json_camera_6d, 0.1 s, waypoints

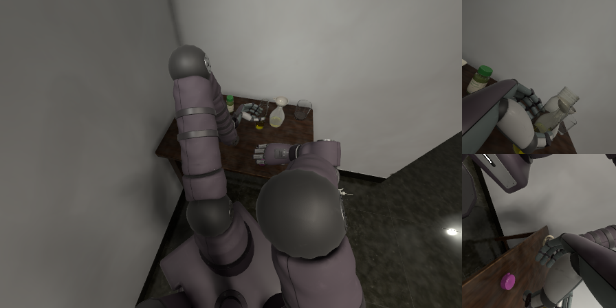R 155 17 742, -4 -1 100, -100 5 -4, 60, tips 15 4 139, 21 79 141, 4 80 140, -12 80 136, -27 83 121. L 146 -196 893, 95 2 30, 14 86 -49, 37, tips 16 -13 140, 21 -65 141, 3 -64 141, -12 -62 136, -28 -59 121. Camera 1431, 0 -56 -83
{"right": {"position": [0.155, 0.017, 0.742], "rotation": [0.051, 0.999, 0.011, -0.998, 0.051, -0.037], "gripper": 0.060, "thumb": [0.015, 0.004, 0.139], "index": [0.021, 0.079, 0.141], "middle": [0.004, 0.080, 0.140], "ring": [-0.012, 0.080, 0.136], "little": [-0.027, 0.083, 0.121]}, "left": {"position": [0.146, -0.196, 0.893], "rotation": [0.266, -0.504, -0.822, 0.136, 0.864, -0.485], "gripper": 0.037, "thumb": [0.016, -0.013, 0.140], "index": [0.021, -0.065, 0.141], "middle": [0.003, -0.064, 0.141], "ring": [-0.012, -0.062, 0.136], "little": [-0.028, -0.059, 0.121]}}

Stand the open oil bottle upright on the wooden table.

{"right": {"position": [0.155, 0.017, 0.742], "rotation": [0.051, 0.999, 0.011, -0.998, 0.051, -0.036], "gripper": 0.061, "thumb": [0.015, 0.004, 0.139], "index": [0.021, 0.080, 0.140], "middle": [0.004, 0.080, 0.140], "ring": [-0.012, 0.080, 0.136], "little": [-0.027, 0.083, 0.121]}, "left": {"position": [0.146, -0.174, 0.920], "rotation": [0.251, -0.515, -0.819, 0.135, 0.857, -0.498], "gripper": 0.022, "thumb": [0.017, -0.050, 0.131], "index": [0.020, -0.044, 0.134], "middle": [0.004, -0.052, 0.136], "ring": [-0.012, -0.058, 0.134], "little": [-0.028, -0.059, 0.121]}}
